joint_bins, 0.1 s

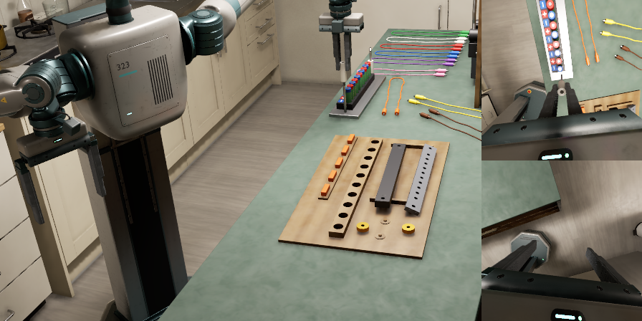R joints 125 70 -107 121 108 -97 51, 456 -392 268, 0 0 -100, 0 -100 0, 128. L joints 82 124 -78 121 -83 92 -65, 197 658 174, 0 0 -100, 89 45 0, 19. Torso joints 706. Base. Camera 1668 -799 960, -73 50 -47, 61 78 -11

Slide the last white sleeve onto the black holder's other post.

128 128 128 128 128 128 128 255 128 128 125 128 127 126 128 0 128 128 128 128
